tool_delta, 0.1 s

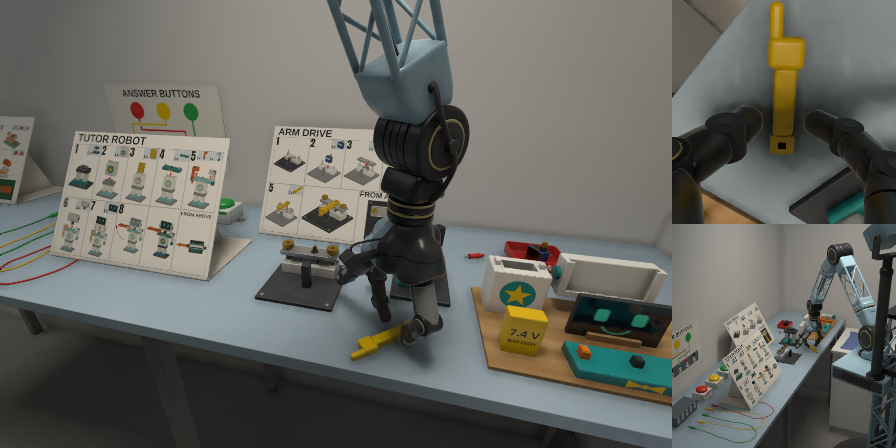R 95 334 380, -1 100 3, -46 -3 89, 32, tips 0 -29 176, 30 122 159, 0 26 178, -30 122 159. Base. Camera 369, 0 41 91, 100 0 0

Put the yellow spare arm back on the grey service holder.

R500500511500500500501t500500500i500503497m500500500r500503497 B500500500
